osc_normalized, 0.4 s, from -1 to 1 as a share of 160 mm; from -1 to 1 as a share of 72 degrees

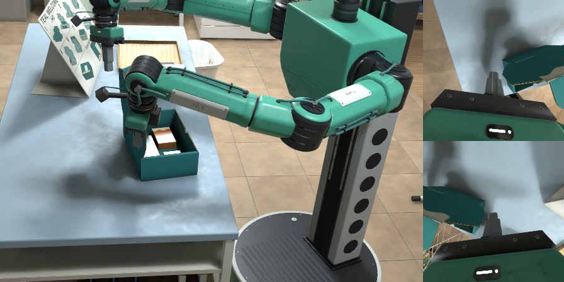R 682 -269 190, 4 24 -97, 28 -93 -22, 0. L 748 140 190, -4 -24 -97, -55 -80 22, 0. Camera 1211 1299 993, -42 -73 -54, -89 45 8

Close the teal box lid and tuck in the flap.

[-0.013, 0.044, -0.017, 0.000, 0.000, 0.000, 1.00, -0.030, -0.055, -0.024, 0.000, 0.000, 0.000, 1.00]
